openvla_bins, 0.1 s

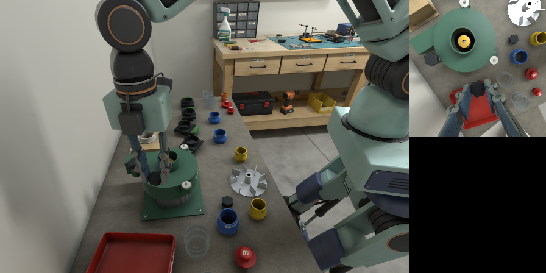R -105 76 450, 3 83 56, 99 5 -11, 29. Base. Camera 505, -2 -82 -57

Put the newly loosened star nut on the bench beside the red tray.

126 133 130 129 161 150 0 128 128 128
